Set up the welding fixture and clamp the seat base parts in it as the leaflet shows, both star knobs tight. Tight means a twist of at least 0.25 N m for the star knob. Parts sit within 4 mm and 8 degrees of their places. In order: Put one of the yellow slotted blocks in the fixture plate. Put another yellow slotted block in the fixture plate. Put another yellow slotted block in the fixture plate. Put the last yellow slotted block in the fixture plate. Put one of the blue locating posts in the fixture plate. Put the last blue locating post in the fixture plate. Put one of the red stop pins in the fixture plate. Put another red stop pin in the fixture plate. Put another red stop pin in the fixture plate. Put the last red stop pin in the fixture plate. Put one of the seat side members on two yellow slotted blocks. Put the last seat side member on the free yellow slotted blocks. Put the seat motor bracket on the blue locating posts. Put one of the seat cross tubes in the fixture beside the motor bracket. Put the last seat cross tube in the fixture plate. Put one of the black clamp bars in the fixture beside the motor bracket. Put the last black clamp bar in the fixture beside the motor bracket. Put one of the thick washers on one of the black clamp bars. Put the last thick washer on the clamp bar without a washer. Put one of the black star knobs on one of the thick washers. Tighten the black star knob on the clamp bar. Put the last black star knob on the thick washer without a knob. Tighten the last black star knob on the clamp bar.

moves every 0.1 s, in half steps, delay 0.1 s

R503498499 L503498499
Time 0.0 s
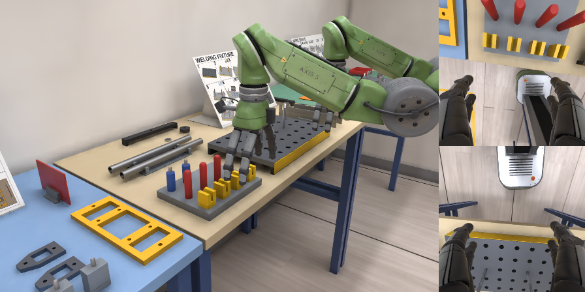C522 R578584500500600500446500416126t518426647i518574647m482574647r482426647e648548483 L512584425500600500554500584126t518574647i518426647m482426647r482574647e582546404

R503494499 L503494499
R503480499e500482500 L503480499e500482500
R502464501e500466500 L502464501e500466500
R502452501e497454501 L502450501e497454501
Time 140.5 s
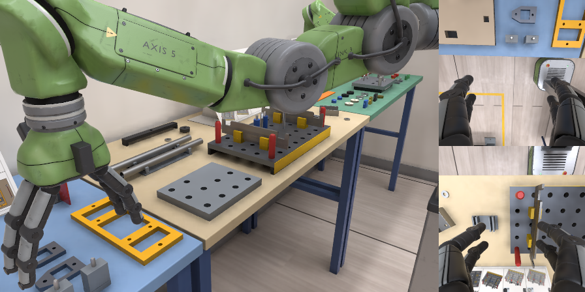C522 R578574563500600500438500421088t519448647i518551647m482551647r482448646e599526491 L450568338500600500563500577126t518574647i518426647m482426647r482574647e517524371

B514482500
B523471500
B530463500
B534457500
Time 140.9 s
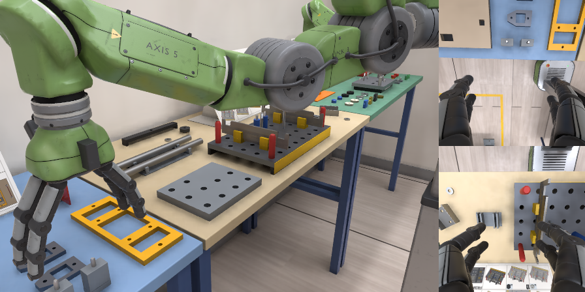C522 R578572570500600501438501421088t519448647i518551647m482551647r482448646e599526500 L450568345500600501563499577126t518574647i518426647m482426647r482574647e517524380

R500506511498500499500 B535456500
B532460500
B525468500
B516479500
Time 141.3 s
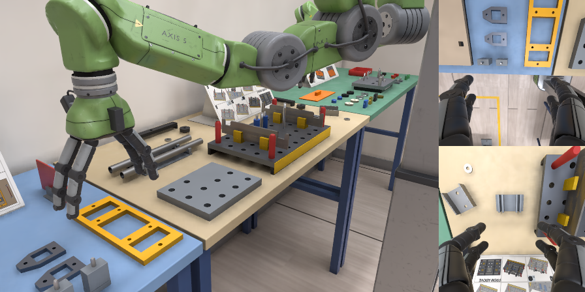C522 R578575598500600499438499421088t519448647i518551647m482551647r482448646e600526523 L450567373500600499563501577126t518574647i518426647m482426647r482574647e517524404

B507491500
hold
hold
hold
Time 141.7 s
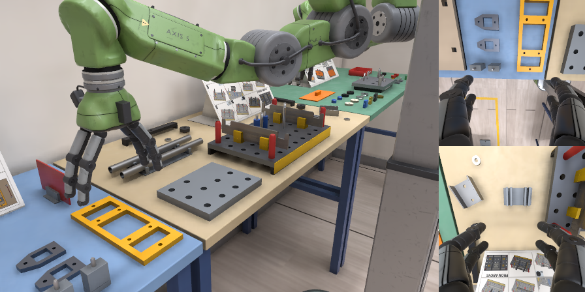C522 R579574603500600500438500421088t519448647i518551647m482551647r482448646e600526530 L451568378500600500563500577126t518574647i518426647m482426647r482574647e517525411

hold
R500506509
hold
hold
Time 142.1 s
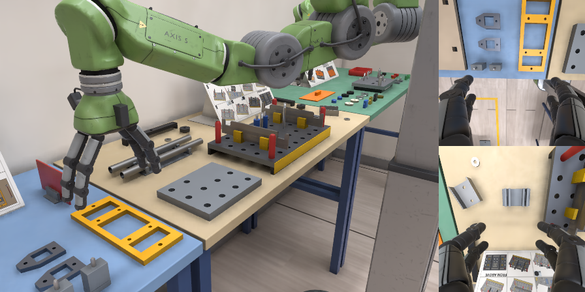C522 R578574603500600500438500421088t519448647i518551647m482551647r482448646e600526530 L450568377500600500563500577126t518574647i518426647m482426647r482574647e517524411

hold
hold
R521508496500494500500
R545524503500488500500
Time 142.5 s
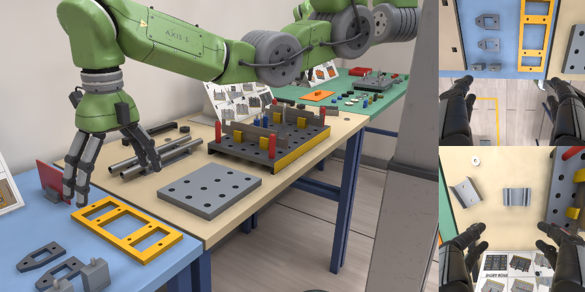C522 R578574603500600500438500421088t519448647i518551647m482551647r482448646e600526530 L451568378500600500563500577126t518574647i518426647m482426647r482574647e517524411

R567538508500484500500
R584548513500480500500
R591552521500476500500
R590552529502474501500
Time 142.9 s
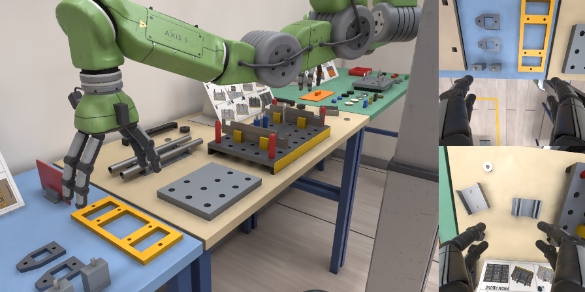C522 R592581604500600500448500415088t519448647i518552647m482551647r482448646e604529529 L450568378500600500563500577126t518574647i518426647m482426647r482574647e517524411

R585552540503474499500
R579550549503476499500
R565546551503478499500
R551542547503482499500
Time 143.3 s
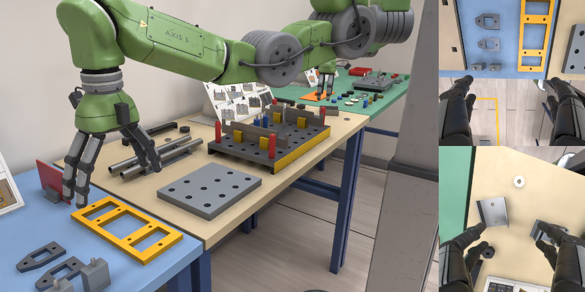C522 R610593613499600499466499406088t519448647i518552647m482551647r482448646e609531537 L451568378500600500563500577126t518574647i518426647m482426647r482574647e517524411

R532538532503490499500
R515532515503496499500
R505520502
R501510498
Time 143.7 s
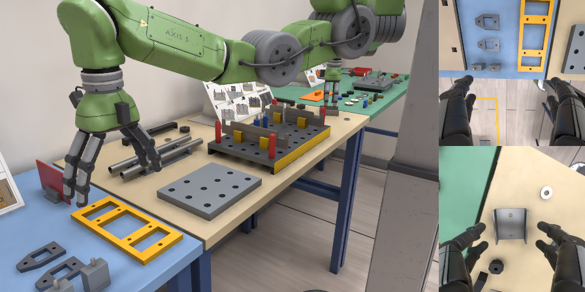C522 R617602621500600500474499403088t519448647i518552647m482551647r482448646e612531544 L451568378500600500563500577126t518574647i518426647m482426647r482574647e517524411

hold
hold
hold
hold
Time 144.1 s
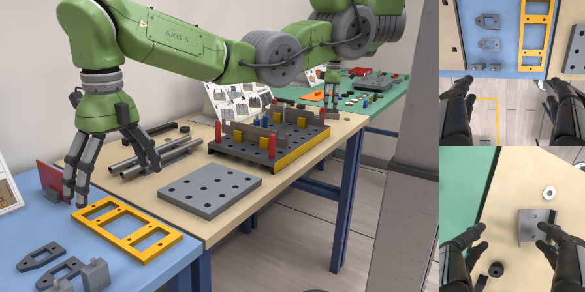C522 R617604621500600500474500403088t519448647i518552647m482551647r482448646e612532544 L451568378500600500563500577126t518574647i518426647m482426647r482574647e517524411

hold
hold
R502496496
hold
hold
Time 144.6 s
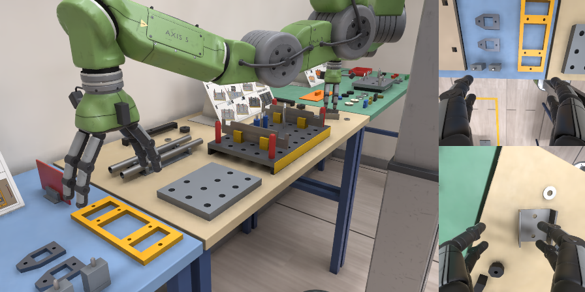C522 R617603621500600500474500403088t519448647i518552647m482551647r482448646e612532544 L451568378500600500563500577126t518574647i518426647m482426647r482574647e517524411

hold
R483500490
R466498478
R472496459
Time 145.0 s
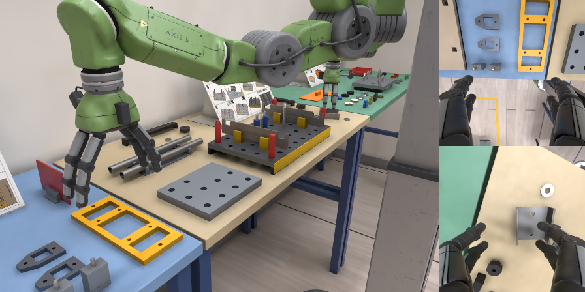C522 R615603619500600500474500403088t519448647i518552647m482551647r482448646e611532543 L451568378500600500563500577126t518574647i518426647m482426647r482574647e517524411

R487496446
R502498451
R513500466
R512504483
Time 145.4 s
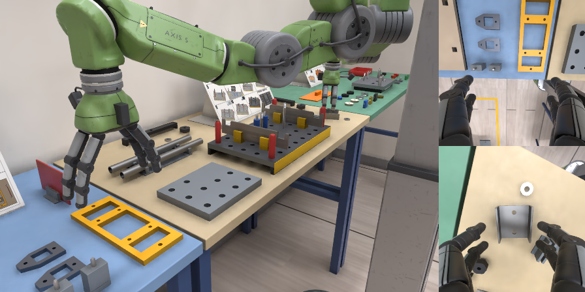C522 R613603609500600501474501403088t519448647i518552647m482551647r482448646e610535533 L450568378500600500563500577126t518574647i518426647m482426647r482574647e517524411

R506506496
R502506501
R502502501
hold
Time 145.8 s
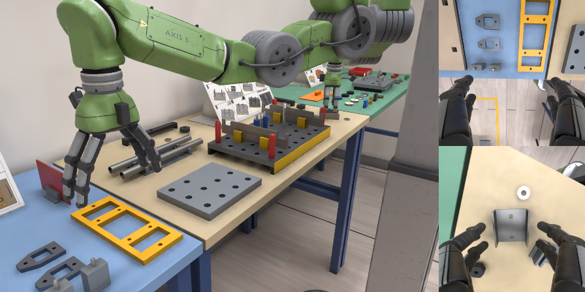C522 R614604608500600500474500403088t519448647i518552647m482551647r482448646e610536531 L451568378500600500563500577126t518574647i518426647m482426647r482574647e517524411

hold
R503508499
R504520502
R504524502
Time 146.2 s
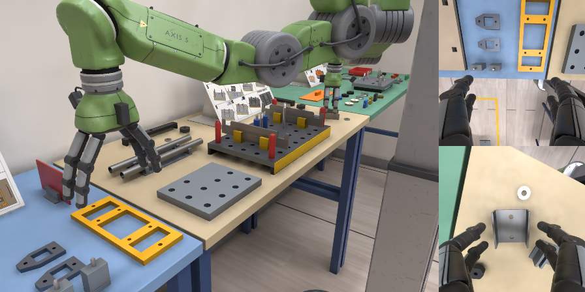C522 R614605608500600500474500403088t519448647i518552647m482551647r482448646e610536531 L451568378500600500563500577126t518574647i518426647m482426647r482574647e517524411

R502522501
R501522498
R501518498500500500500
R501510498
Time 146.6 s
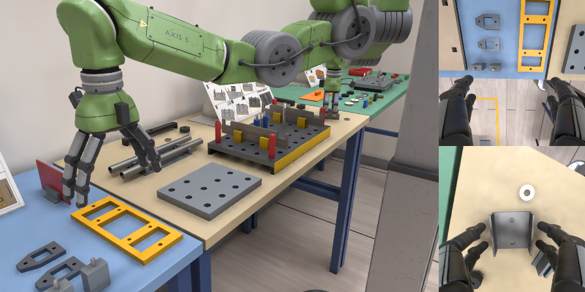C522 R614610609500600500474500403088t519448647i518552647m482551647r482448646e610537532 L451568378500600500563500577126t518574647i518426647m482426647r482574647e517524411

hold
hold
Rt500505500i500497500m500498500r500503500
Rt500510500i500492500m500492500r500509500
Rt500512500i500488500m500488500r500512500
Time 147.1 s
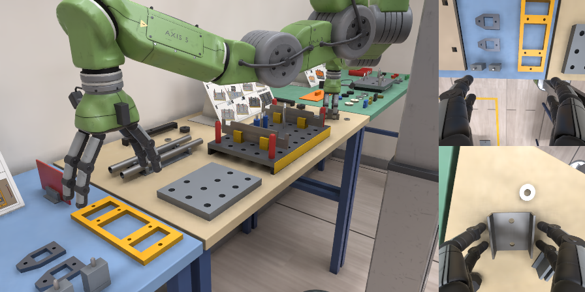C522 R614611609500600500474500403084t519451647i518550647m482551647r482449646e610538532 L451568378500600500563500577126t518574647i518426647m482426647r482574647e517524411

R503500499t499500500i500498500m500498500r500503500
Rt500504500i500490500m500491500r500510500
Rt500512499i500481498m500481498r500519498
Rt500519497i500472495m500472495r500527495
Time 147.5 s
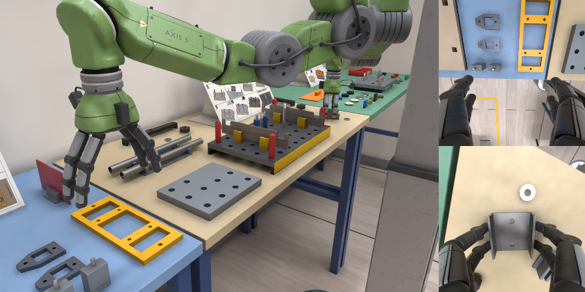C522 R614611609500600500474500403069t518457647i518543647m482543647r482458647e610538532 L450568378500600500563500577126t518574647i518426647m482426647r482574647e517524411

Rr500526495
hold
Rt500515498i500476496m500476496r500524496
Rt500514498i500477496m500478496r500523496
R501496498t500513498i500478496m500479496r500522496
R501484498i500479497m500479497r500521497
R500466500m500480497
R497444501500498500500
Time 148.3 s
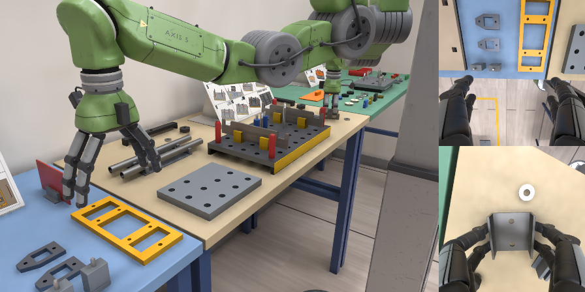C522 R614610608500600500474500403067t518459647i518541647m482541647r482459647e610538532 L451568378500600500563500577126t518574647i518426647m482426647r482574647e517524411

R490426498500496500500
R473414497500494500500
R454412495498488499500
R434426497497482501500e481464503 Le500502500
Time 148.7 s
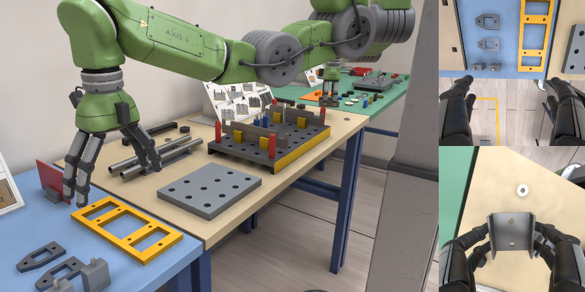C522 R611596608500600501477501403067t518459647i518541647m482541647r482459647e609534531 L451568378500600500563500577126t518574647i518426647m482426647r482574647e517524411

R417444496499480502500
R407464493500478500500
R403478492500476500500
R401484491499474502500
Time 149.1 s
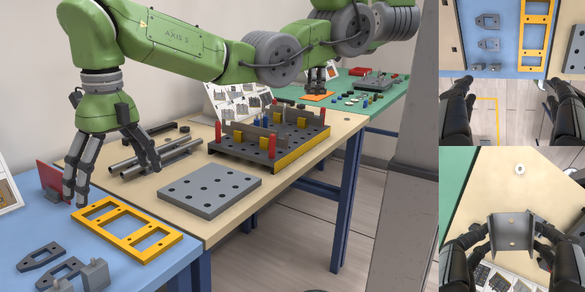C522 R593584607500600500491501400067t518459647i518541647m482541647r482459647e604528531 L451568378500600500563500577126t518574647i518426647m482426647r482574647e517525411

R402488489499474502500
R403490481499474502500
R406490469499472502500
R410488457501470503500
